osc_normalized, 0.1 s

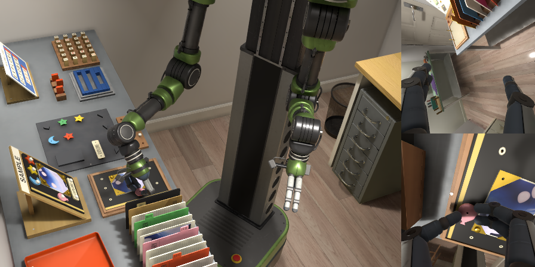R 506 -121 21, 0 8 -100, -11 -99 -8, 20, tips 0 -19 129, 12 18 130, -12 17 131. L 404 374 240, 69 32 -65, -59 -28 -76, 126, tips 0 75 145, 12 -74 147, -12 -74 147. Base. Camera 1414 688 1434, -62 -40 -68, -60 80 8

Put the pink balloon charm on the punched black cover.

[-0.003, -0.004, -0.012, 0.007, 0.002, 0.007, 0.75, 0.000, 0.000, 0.000, 0.000, 0.000, 0.000, 0.000, 0.000, 0.000, 0.000, 0.000, 0.000, 0.000, 0.000, 0.000, -1.00, 0.000, 0.000, 0.000, 0.000, 0.000, 0.000, 0.000, 0.000, 0.000, 0.000, 0.000, 0.000]
